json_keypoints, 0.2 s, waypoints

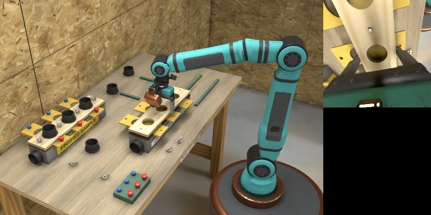R 542 131 106, 0 1 -100, -100 7 0, 100. Base. Camera -120 1549 1157, 35 -75 -56, -91 -42 -1
{"arm": {"points": [542.9, 129.6, 225.7, 602.1, 126.6, 105.4, 482.8, 135.5, 106.0]}, "base": [0.0, 0.0, 0.000]}

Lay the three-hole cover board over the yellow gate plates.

{"arm": {"points": [542.7, 130.0, 216.5, 597.0, 127.4, 96.3, 487.7, 135.5, 96.8]}, "base": [0.0, -0.2, 0.000]}
